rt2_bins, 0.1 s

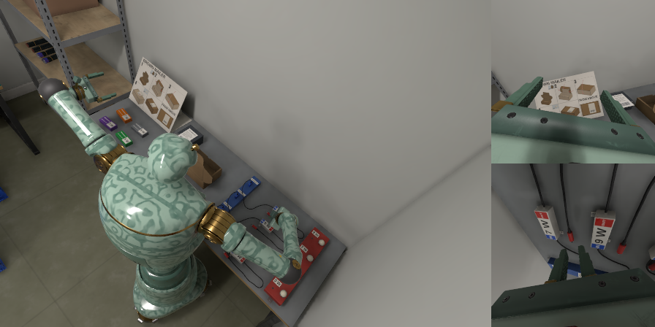R 424 -382 71, 40 37 -84, -91 6 -41, 21. L 391 631 404, 95 -29 -7, -30 -86 -41, 110. Base. Camera -329 -389 1394, 58 18 -80, 49 -85 17

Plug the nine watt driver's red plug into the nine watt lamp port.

0 116 134 128 136 142 128 207 128 128 128 128 128 128 0 128 128 128
